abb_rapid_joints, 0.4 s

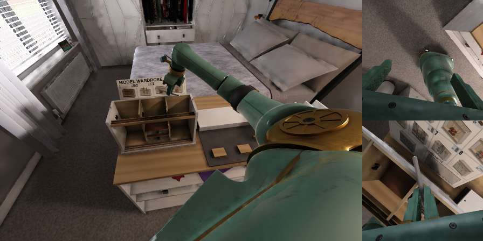R joints 51 47 -29 78 94 -108 27, 565 -414 1074, 31 11 -94, 32 -95 0, 7. L joints 92 61 -85 120 129 -114 97, 390 269 1133, 0 0 -100, 0 -100 0, 110. Torso joints 444. Base. Head -43 46. Camera 94 -55 1482, 51 -47 -72, -68 -73 0
T_ROB_R: MoveAbsJ [51.4,47.3,-29.1,77.9,93.8,-108.4,26.9], vmax, fine, tool0;
T_ROB_R: g_MoveTo 6.8;
T_ROB_L: MoveAbsJ [91.7,61.0,-85.2,119.8,129.0,-114.3,96.6], vmax, fine, tool0;
T_ROB_L: g_MoveTo 110.0;
Set_torso [444.0];
Set_base [0.0,0.0,0.0];
Set_head [-42.9,46.2];

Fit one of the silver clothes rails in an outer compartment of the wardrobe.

T_ROB_R: MoveAbsJ [58.5,35.0,-35.2,72.5,90.3,-109.5,26.1], vmax, fine, tool0;
T_ROB_R: g_MoveTo 0.4;
Set_base [0.0,0.1,0.0];
Set_head [-42.8,46.2];
